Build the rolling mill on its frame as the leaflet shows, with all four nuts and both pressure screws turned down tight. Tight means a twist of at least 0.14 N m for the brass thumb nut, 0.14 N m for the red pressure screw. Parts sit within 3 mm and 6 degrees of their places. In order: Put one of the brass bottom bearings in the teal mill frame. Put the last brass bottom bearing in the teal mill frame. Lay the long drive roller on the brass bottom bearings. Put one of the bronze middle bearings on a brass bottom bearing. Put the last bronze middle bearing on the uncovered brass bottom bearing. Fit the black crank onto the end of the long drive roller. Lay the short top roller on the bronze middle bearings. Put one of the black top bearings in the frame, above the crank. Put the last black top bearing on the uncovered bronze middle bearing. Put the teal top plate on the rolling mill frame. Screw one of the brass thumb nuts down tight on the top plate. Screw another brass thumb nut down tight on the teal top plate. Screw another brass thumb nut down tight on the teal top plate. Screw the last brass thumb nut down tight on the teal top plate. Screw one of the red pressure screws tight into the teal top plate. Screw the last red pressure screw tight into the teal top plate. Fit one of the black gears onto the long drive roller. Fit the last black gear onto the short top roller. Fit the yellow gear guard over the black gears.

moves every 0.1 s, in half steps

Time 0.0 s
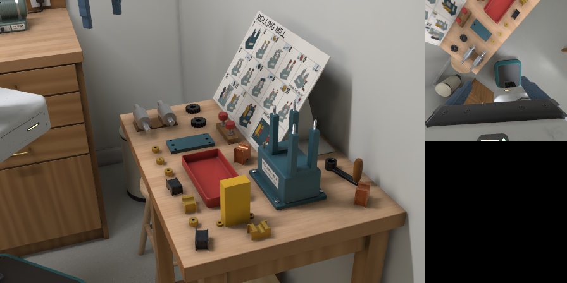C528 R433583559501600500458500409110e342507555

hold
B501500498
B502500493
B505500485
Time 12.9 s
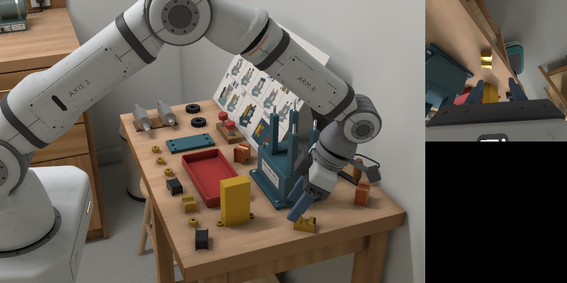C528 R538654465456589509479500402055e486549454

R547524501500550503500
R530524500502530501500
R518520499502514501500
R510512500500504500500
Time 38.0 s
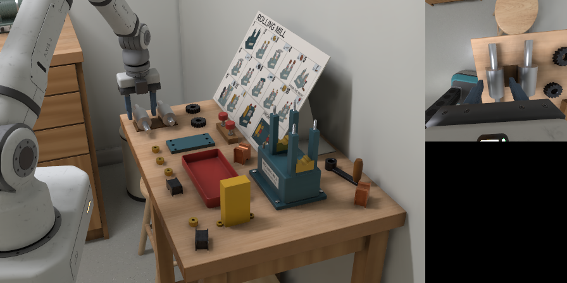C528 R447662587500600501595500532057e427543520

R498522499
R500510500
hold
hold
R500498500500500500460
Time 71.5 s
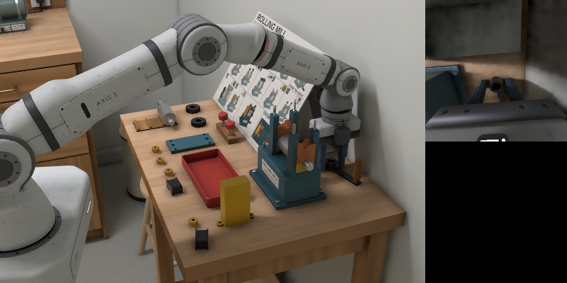C528 R569667525501600500595499532044e491575488

R499498502500500500460
R499500502500500500460
R500500500500500500460
R500500500500500500464
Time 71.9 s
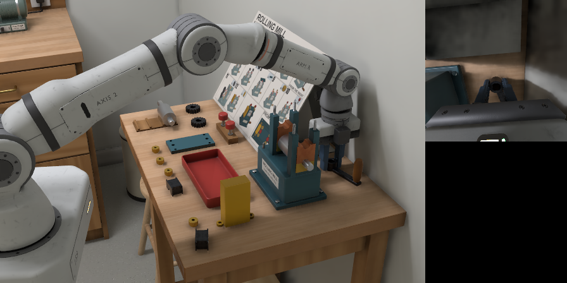C528 R569667525501600500595499532027e491575488

hold
hold
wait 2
R500484500
R500468497
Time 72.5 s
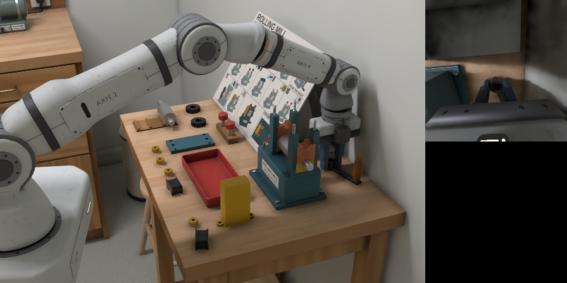C528 R569667526500600500595500532027e491575488

R500444487506502502500
R501432473516504505500
R503430454534506511500
R499440439551508519500
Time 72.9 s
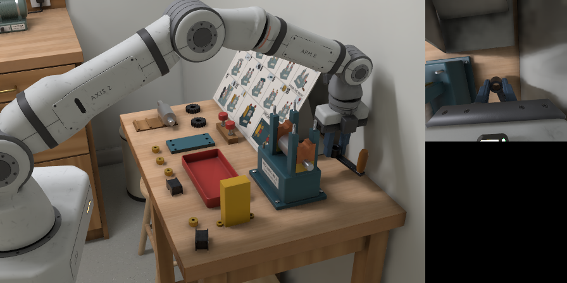C528 R569653519495599516596500529027e490566481

R494454429562510525500
R491462427563512526500
R488468427565512527500
R486472426565510527500
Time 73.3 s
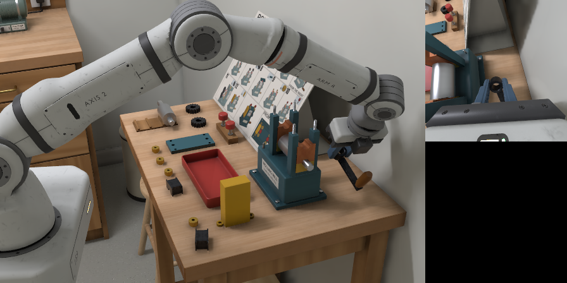C528 R567646505481580557597506523027e493562462

R482478422564508529500
R480482421562506531500
R474482422564506532500
R470484421564506532500
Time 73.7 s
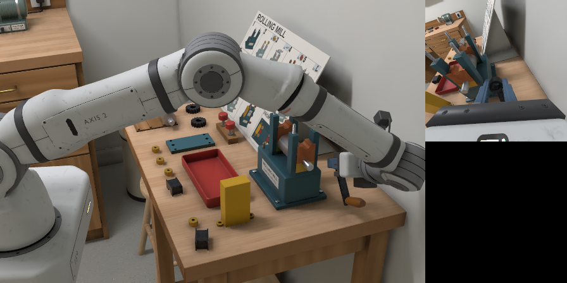C528 R564643491472548583596515524027e499571444

R466486423560504531500
R462488428553502526500
R459492443540500521500
R457494461529500515500
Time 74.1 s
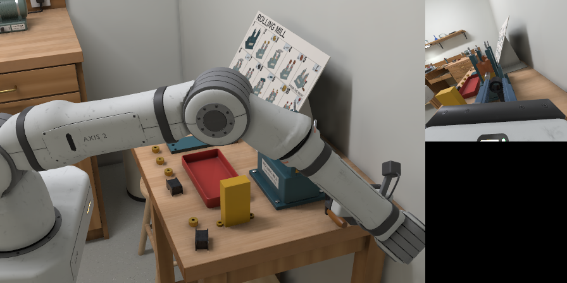C528 R555640475468507595592524529027e501580432

R459496494517498508500
R467500517508498503500
R477498530
R485498526502500501500
